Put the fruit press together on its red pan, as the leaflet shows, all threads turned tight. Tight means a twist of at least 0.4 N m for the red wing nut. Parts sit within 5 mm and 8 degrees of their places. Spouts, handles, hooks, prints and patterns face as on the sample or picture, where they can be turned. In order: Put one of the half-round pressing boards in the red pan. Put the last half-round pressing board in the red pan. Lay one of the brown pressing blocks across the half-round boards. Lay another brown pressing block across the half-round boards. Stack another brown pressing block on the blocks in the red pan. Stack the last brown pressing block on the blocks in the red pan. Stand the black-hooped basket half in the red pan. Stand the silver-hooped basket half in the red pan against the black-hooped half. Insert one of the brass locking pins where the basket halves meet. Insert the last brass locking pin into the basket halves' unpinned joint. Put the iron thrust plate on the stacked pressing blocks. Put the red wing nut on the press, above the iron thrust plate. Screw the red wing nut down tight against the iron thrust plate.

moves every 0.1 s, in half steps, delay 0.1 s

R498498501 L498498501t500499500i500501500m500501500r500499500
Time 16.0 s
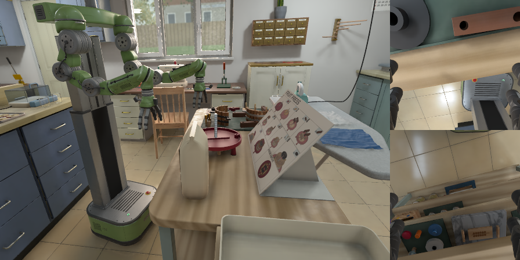C522 R436593521500600500537500593126t518426647i518574647m482574647r482426647e361545537 L504593614500600500463500407126t518574647i518426647m482426647r482574647e430547625

R502494499 L500494504500502500500t500494500i500506500m500506500r500494500
R509484496 L501490515500504500500t500488500i500512500m500512500r500488500
R524466491 L507480536500512500500t500489500i500512500m500512500r500488500
R540444482500502500500 L512468560500520500500t500491500i500511500m500511500r500489500
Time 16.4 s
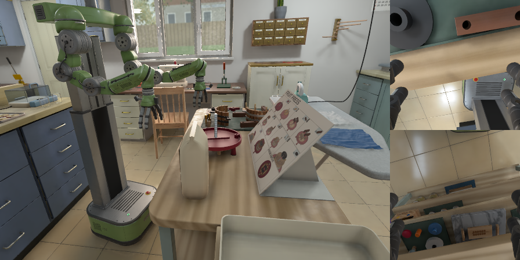C522 R437591520500600500537500593126t518426647i518574647m482574647r482426647e363545537 L505592616500600500461500408114t518565647i518435647m482435647r482565647e430546626

R550426468500506500500 L517456579500526500500t500494500i500504500m500504500r500496500
R547422448500510500500 L521450590500528500500t500495500i500504500m500504500r500496500
R536426426499516498500 L524446596500530500500i500500499m500500499r500500499
R521436409499522498500 L521448595500530500500t500496502i500516501m500516501r500484501
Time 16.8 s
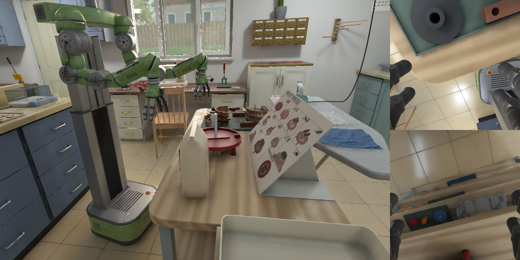C522 R447577512500600500542500591126t518426647i518574647m482574647r482426647e374536533 L509583633500600500444500417098t518557647i518442647m482442647r482558647e434542631

R504444398500526500500e525478476 L518450587502528499500t500502500i500502500m500502500r500498500e529456536
R491452392500528500500e520492473 L517452577502526499500t500500499i500504500m500504500r500496500e525454533
R481460389500528500500 L512460564502520499500t500485499i500519499m500519499r500481499
R473466388500526500500 L508470550500516500500t500499499i500498499m500498499r500502499
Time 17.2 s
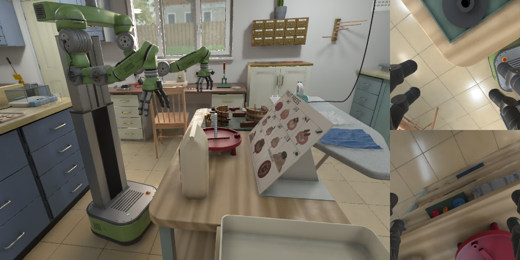C522 R448566491501600500558500581126t518426647i518574647m482574647r482426647e382530524 L514574651500600500429500430091t518556647i518449647m482449647r482551647e440533639

R461470393498526501500 L506480534500512500500t500501500
R448478398498528501500 L503486520
R435488403500528500500 L499492509502502499500i500494500m500494500r500506500
R426494406500528500500 Lt500501500
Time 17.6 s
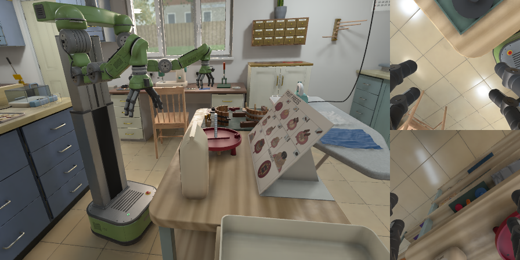C522 R440561469500600500573500568126t518426647i518574647m482574647r482426647e383525514 L516570657500600500424499435090t518554647i518447646m482447646r482553646e443530643

R418496414498528501500
R414498419498530501500
R409500423498530501500
R408500428498528501500
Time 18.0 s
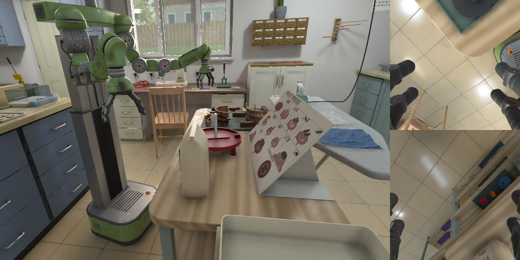C522 R423560451500600501586499552126t518426647i518574647m482574647r482426647e377524507 L515570657500600500424500435092t518554647i518446647m482446647r482554647e443529643

R404498434498528501500
R402498439498526501500
R405498448500524500500
R410500455500524500500
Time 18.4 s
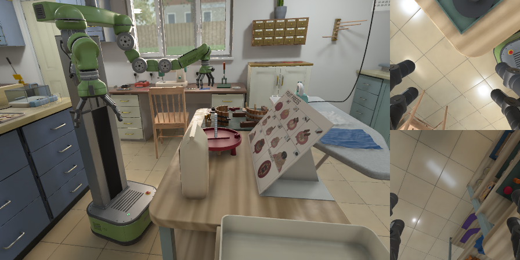C522 R404560438500600500594500535126t518426647i518574647m482574647r482426647e369525502 L516570657500600500424500435092t518554647i518446647m482446647r482554647e443530643

R425500466498520501500
R441500475499516503500
R460498485501512502500
R476498492 L499500503
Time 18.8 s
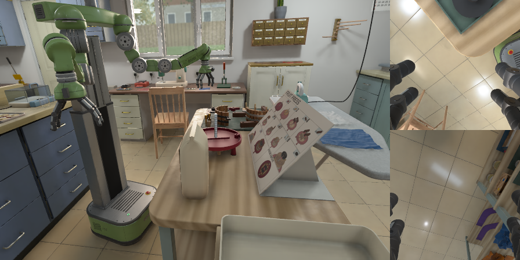C522 R390560431500600500598500521126t518426647i518574647m482574647r482426647e364525498 L515570657500600500424500435092t518554647i518446647m482446647r482554647e443530643

R489498498498502501500
hold
hold
hold
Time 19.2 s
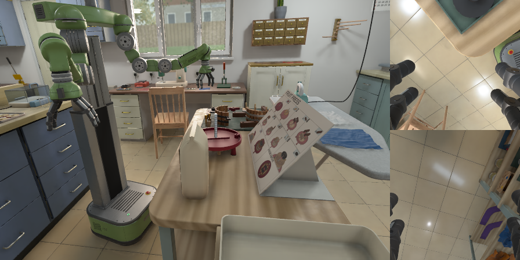C522 R388560430500600500598500520126t518426647i518574647m482574647r482426647e363525498 L516570657500600500424500435092t518554647i518446647m482446647r482554647e443530643

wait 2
L496498500
hold
R497498503 L496498501
hold
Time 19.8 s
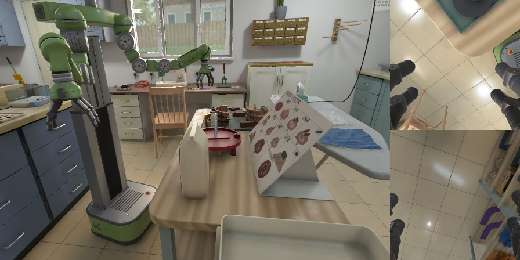C522 R388560430500600500598500520126t518426647i518574647m482574647r482426647e363525498 L515570657500600500424500435092t518554647i518446647m482446647r482554647e443530643

hold
B501501499
B505505492
R498500501 B513513478
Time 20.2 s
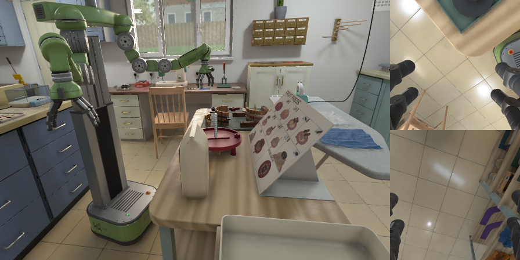C522 R387560430500600500598500519126t518426647i518574647m482574647r482426647e363525498 L515570657500600500424500435092t518554647i518446647m482446647r482554647e443530643

B523522462
B532530449
B540536439
B545541430
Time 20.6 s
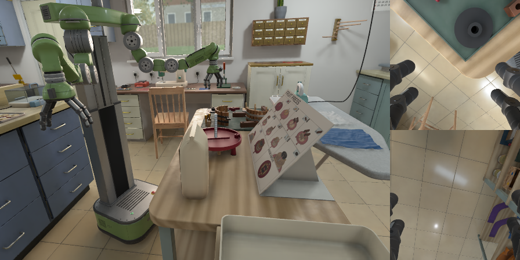C522 R380560431500600500600500508126t518426647i518574647m482574647r482426647e364525501 L534569642500600500417501444092t518554647i518446647m482446647r482554647e458530638

B549543425
B550544422
B549542424
B545540429
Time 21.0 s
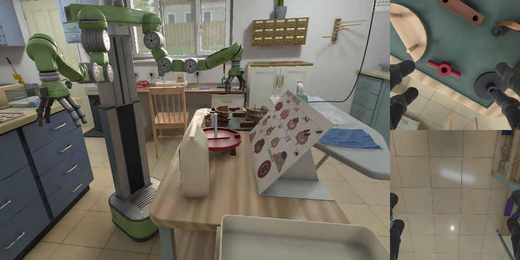C522 R372560436499600499599501486126t518426647i518574647m482574647r482426647e370525507 L567570609500600500407500463092t518554647i518446647m482446647r482554647e490529622

B540536437
B533530447
B526523459
B516515474
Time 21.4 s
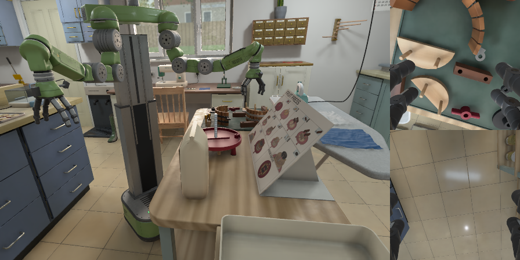C522 R365560441499600500595501469126t518426647i518574647m482574647r482426647e375525512 L587570577500600501402500480092t518554647i518446647m482446647r482554647e514530602

B507507489
hold
hold
hold
